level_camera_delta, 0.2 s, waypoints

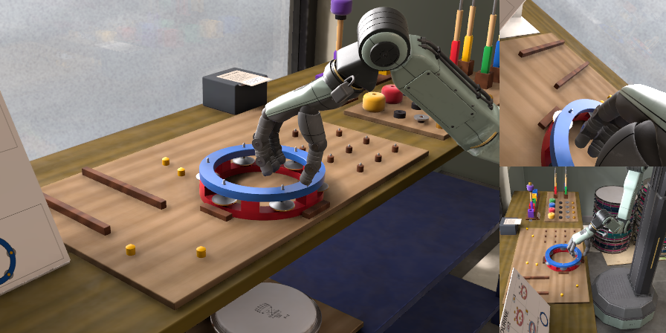R 65 443 1012, -4 100 1, -85 -4 53, 47, tips 19 23 148, 27 89 150, 5 89 150, -16 89 146. Camera 1320, 0 40 92, 100 -1 0

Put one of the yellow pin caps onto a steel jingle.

R495499495498500495501t500499500i500500500m500500500r500500500
